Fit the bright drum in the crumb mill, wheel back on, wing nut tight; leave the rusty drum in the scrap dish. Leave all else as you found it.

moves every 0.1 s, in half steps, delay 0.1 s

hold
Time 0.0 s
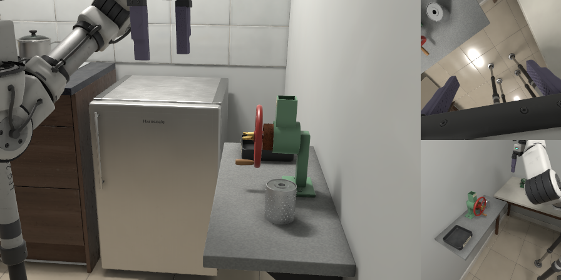C519 R482528425503600492457494410110e450515501

Re511508499
Re524520497
hold
hold
hold
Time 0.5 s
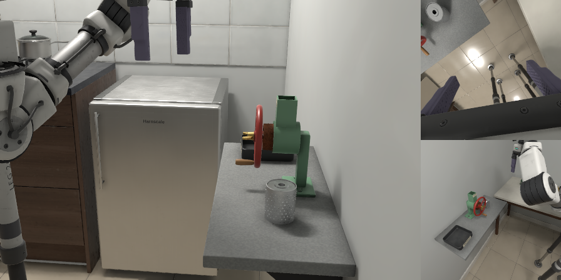C519 R482528425503600492457494410110e453518501

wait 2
B499500501
B492503505
B478507512
B463511521
B453513527
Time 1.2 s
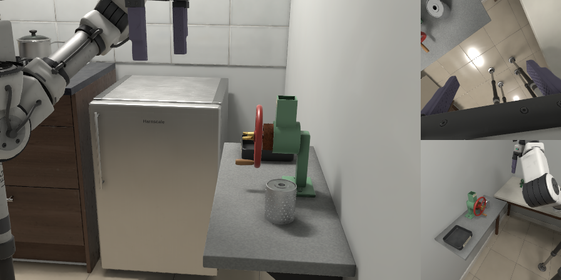C519 R481528427503600492458494409110e449518505

B448515529
B449514528
B457512525
B469509519
B484505510
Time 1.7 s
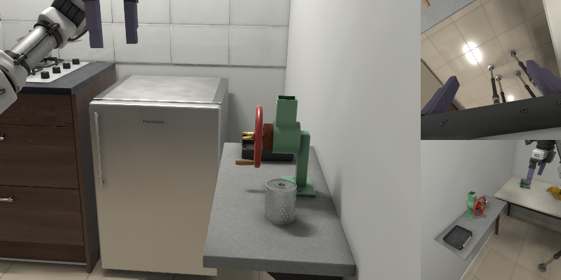C519 R458528453504600492467494406110e418518527

hold
hold
hold
hold
hold
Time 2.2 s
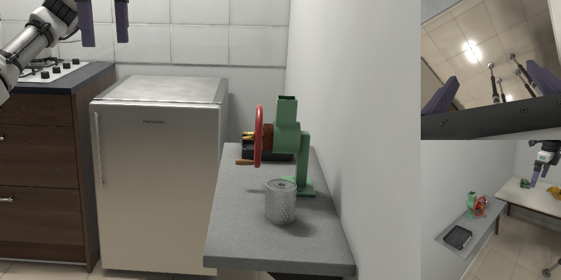C519 R453528459504600493470494405110e414518531

hold
hold
hold
R502504496498502499500
R505508489496508500500e499502502
R508512482491512500500e497500503
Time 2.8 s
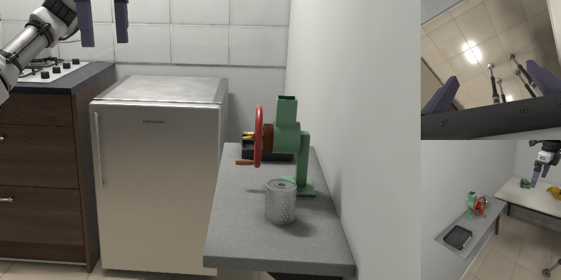C519 R453529459504600492468493405110e414518531

R512518475487516499500e494502504
R514522469486520498500e496504505
R517526464483524494500e496504505
R519530458479528493500e494506508
R522530453476530491500e492506507
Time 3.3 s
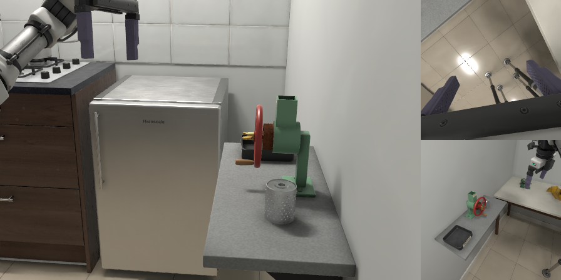C519 R457534450504597478451483415110e413518532

R525532450473532487500e490506508
R529532447470534484500e491508509
R531532446467534481500e491510511
R534530445465534475500e488510512
R537528449465532471500e488512512
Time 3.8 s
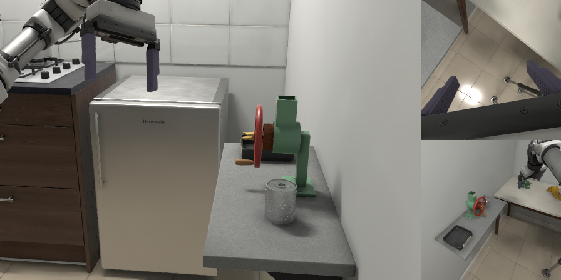C519 R464543436506587451424472441110e411520534

R540526452465528466500e486510511
R543524458466524460500e485512513
R549520465465518456500e483512514
R552516473468512450500e483512514
R555514486471506447500e483514514
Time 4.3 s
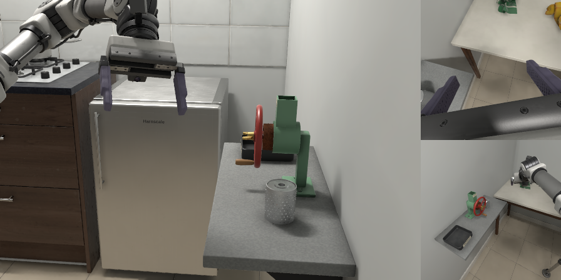C519 R476550424519562424406489468110e407523537

R558514498477500445500e483512514
R560514512482494443500e481512513
R559514525487488441500e479512512
R558516537493480444500e479512512
R554518549498474446500e482510511
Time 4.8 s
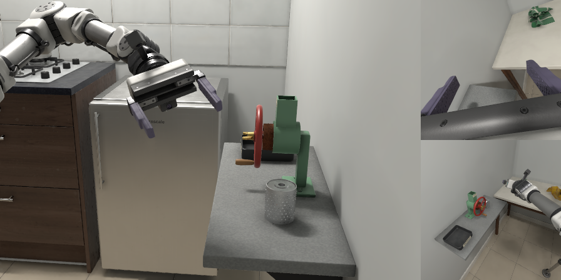C519 R492553427548531418413532462110e403527540

R549520560506470448500e482508511
R544524571513466453500e481508509
R536524576517464457500e481508507
R529526581519462463500e483508508
R522528583523462469500e487508505
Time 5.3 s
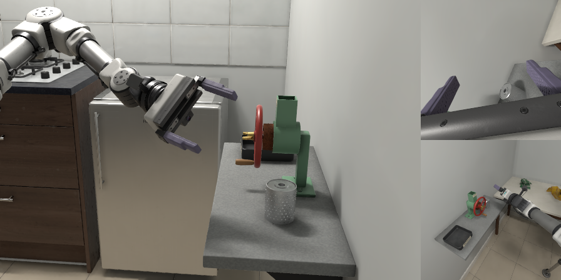C519 R504560445579509439451569447110e398530543

R514530584525462474500e487506505
R509528581525462479500e487504505
R501526575525466483500e488504503
R497526569526468488500e489504504
R493524563524472491500e492502503
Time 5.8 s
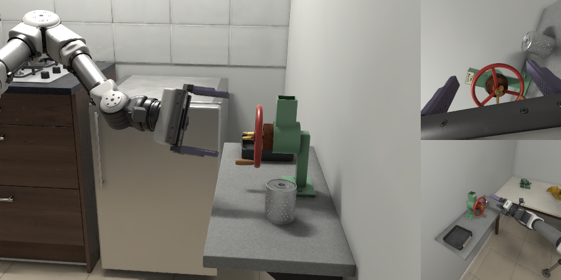C519 R507567467596501471485588455110e394532545

R491520553520476494500e492502503
R492516542517480497500e495502502
R494514532512484499500e497500501
R494508522509490500500e498502499
R497504512504494500500
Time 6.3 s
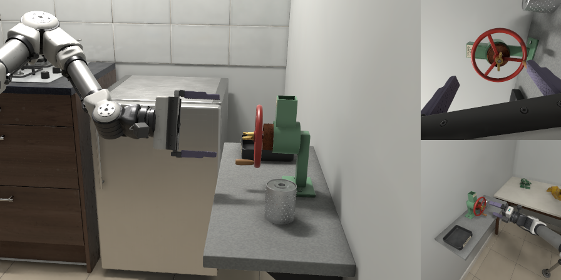C519 R505572479599500490497595468110e392533546

R499502506
R499502502500500500500
R500500500
hold
hold
R503500499500500500460
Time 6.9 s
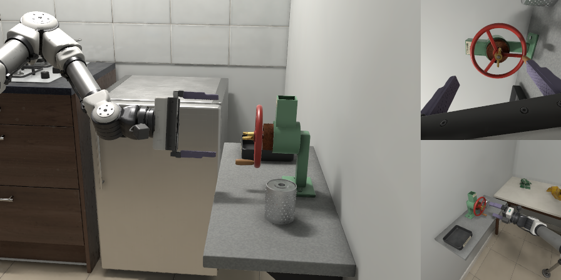C519 R504572480600500491497595469110e391533546

R510500498500500500460e505506503
R519500498500500500460e512520503
R530502496e519532507
R537506495e530530503
R542514491500500500460e541524497
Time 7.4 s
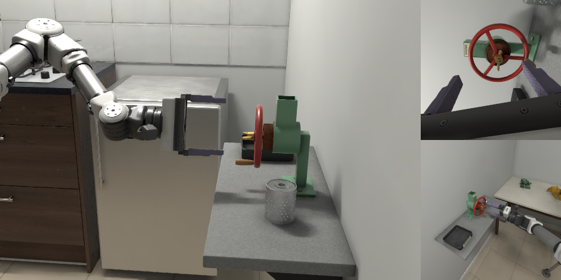C519 R509573480600500491497595469091e394537547

R543520487500500500460
R544518490500500500466
R540512494
R530506496
R519502498
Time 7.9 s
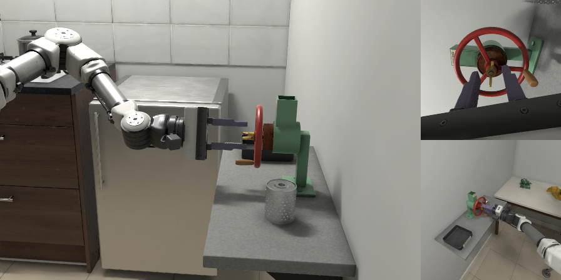C519 R521577478600500491497595469036e405543545

R510500498
hold
hold
R499498502500500500464
hold
R500500500
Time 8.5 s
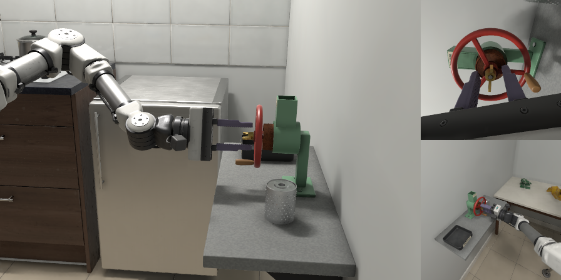C519 R523577477600500491497595469036e407543544

hold
hold
hold
R500500500493500501500
R500500500463500503500
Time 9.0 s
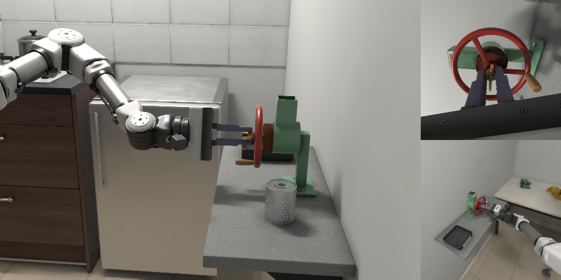C519 R523577477600500491497595468015e407543544

R501500498433500507500
R501502498417500508500
R501502498415500507500
R501502498415500507500
R501502498422500508500e484604497
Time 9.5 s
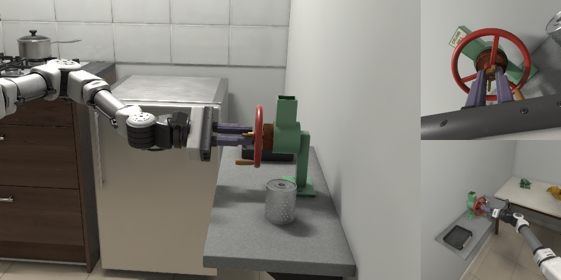C519 R523576478600500491493562422015e403562548

R501502498452500504500
R501502498484500501500
hold
R501502498500500500500
hold
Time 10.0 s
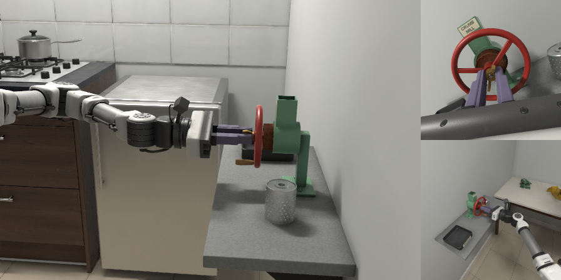C519 R523576478600500491492528404015e401577547

R501502498500500500529
hold
hold
R501500498
hold
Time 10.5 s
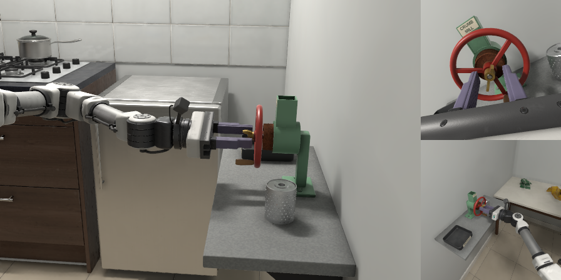C519 R523577477600500491491528404044e401577547

hold
R499500502
R495498511
R491490516502500501500
R491470509507500499500
R497454503512500499500
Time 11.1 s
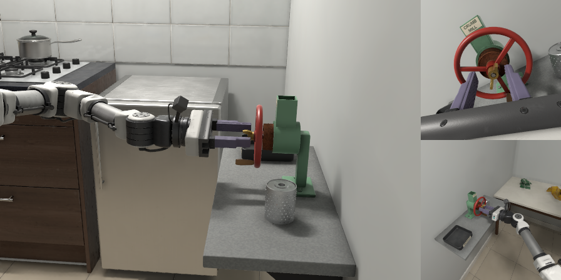C519 R522576479600500491492529405044e399576548

R502460521513500500500
R504474544516500499500
R503504550516500499500
R503530541514500498500
R503548523514498498500
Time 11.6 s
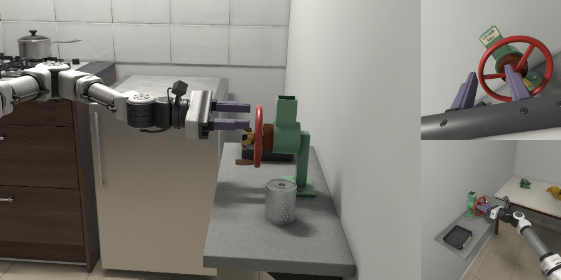C519 R522569486600500491491541409044e395564550

R502552505516498499500
R497540477515500500500
R495522454515500500500
R494494447516500499500
R495468454516500499500
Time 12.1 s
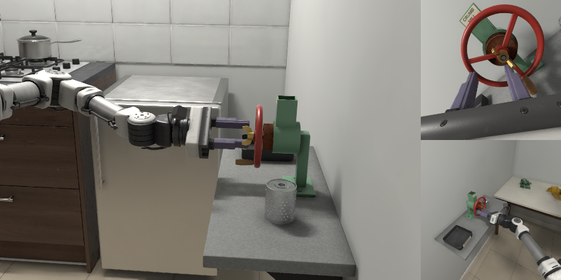C519 R522578486600500492493552415044e396569550

R498450471513502500500
R499444488513502500500
R501452518514500498500
R503468541516500499500
R503496550514500498500
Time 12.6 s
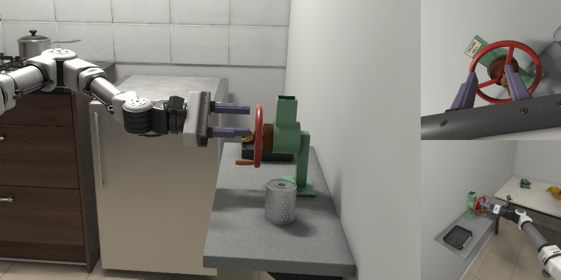C519 R521569478600500491493564423045e400554548

R502524543514500498500e474518508
R501544527516500499500e489532504
R500550509515498500500e498530504
R498542479513500500500e516520499
R496528456514500498500
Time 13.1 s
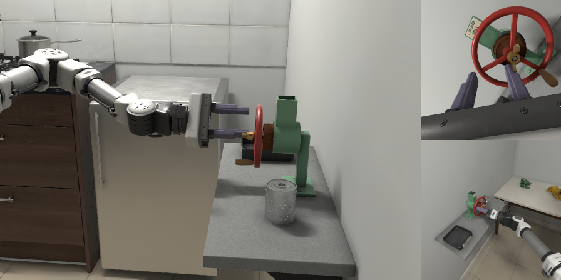C519 R521574487600500491494575434044e395557550

R496502447516500499500
R497478450515500500500
R497456463515500500500
R498444481514502498500
R500450513514502498500
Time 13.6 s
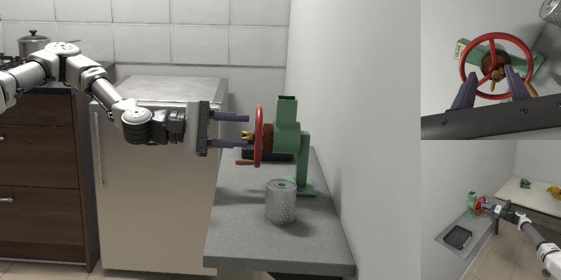C519 R521572476600501492495584445044e404550547

R503466537514500498500
R503490550514498498500
R502516547514500498500
R503538532516500499500
R501550512515500500500
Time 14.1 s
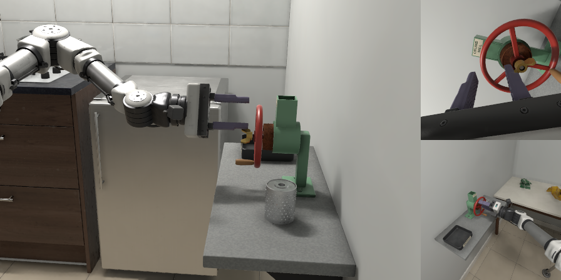C519 R521566484600500491496590457044e398541547

R498546481515500500500
R495532458514498498500e538514493
R495510445514500498500
R495490445515500500500
R497464459515500500500
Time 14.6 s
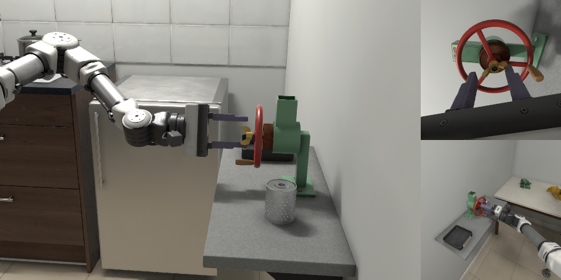C519 R520575479600499491498596470044e404545546

R498448479515500500500
R501452512514500498500
R502464534514500498500
R503486550514500498500
R503506550514500498500
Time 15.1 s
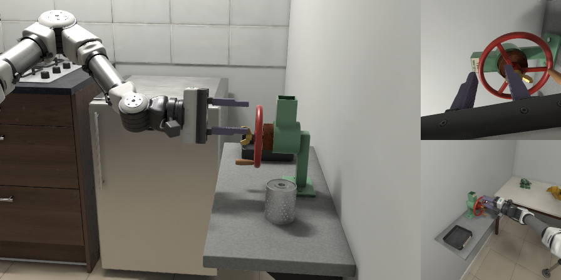C519 R520565476600500491498599484045e404531542

R503532537516500499500
R500550513516500499500
R498548486513500500500
R498536462513500500500e540514490
R495518445516500499500e546498481
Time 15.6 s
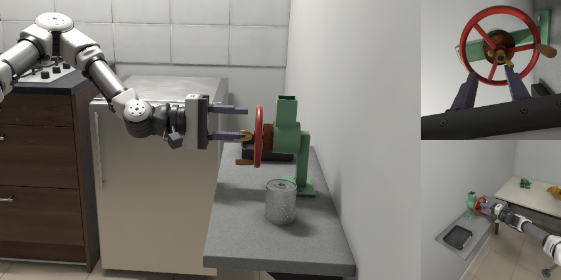C519 R520573482600500491500600498044e403534544

R496506447515500500500e541486477
R504506482e521494488
R512510523
R510510527500500500500
hold
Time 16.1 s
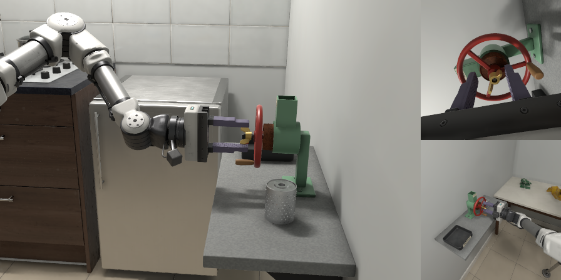C519 R521576476600500491500600508044e409534541

R500500500
hold
R500498500500500500460
R500500500500500500460
R500500500500500500460
hold
